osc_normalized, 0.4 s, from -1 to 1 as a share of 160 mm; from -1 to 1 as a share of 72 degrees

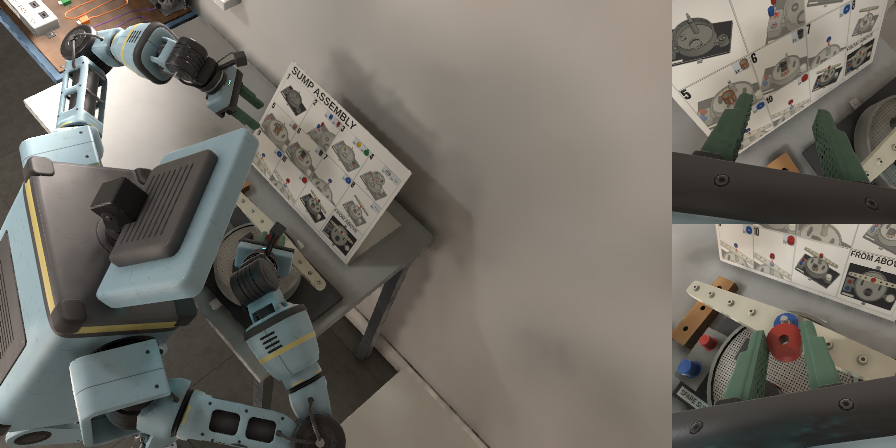R 422 7 1023, 43 69 -58, 85 -53 0, 28. L 478 301 1088, 64 -31 -70, -44 -90 -1, 53. Base. Camera 143 -669 2271, 29 45 -84, 92 -37 12

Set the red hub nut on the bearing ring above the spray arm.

[0.005, 0.019, -0.007, 0.000, 0.000, 0.000, 0.59, 0.000, 0.000, 0.000, 0.000, 0.000, 0.000, 0.04, 0.000, 0.000, 0.000]
